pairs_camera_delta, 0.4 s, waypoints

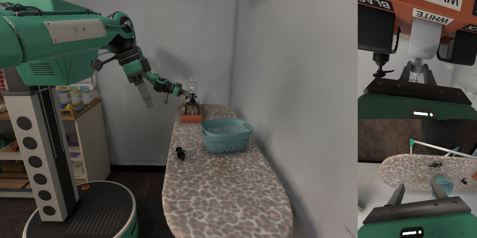R -94 -59 635, 34 85 39, -21 -34 92, 71. L 81 -152 1324, 95 28 15, -4 -36 93, 31. Base. Camera 1170, -1 -94 -35

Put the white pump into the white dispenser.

R: position x=+0 y=+0 z=+0 | L: position x=+2 y=+8 z=+3 rotation rx=-0.1 ry=+0.3 rz=-0.4 grip=-9 | base forward=+0 left=+0 turn_left=+0.0
